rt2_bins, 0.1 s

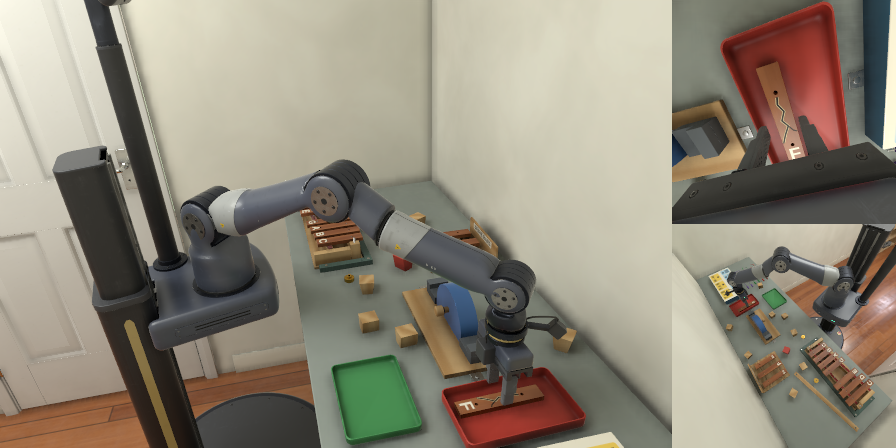R 454 -531 45, -1 1 -100, -20 -98 -1, 43. Base. Camera -17 -1040 737, 30 84 -45, 92 -38 -9

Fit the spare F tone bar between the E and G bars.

0 129 131 143 128 128 128 151 128 128 128
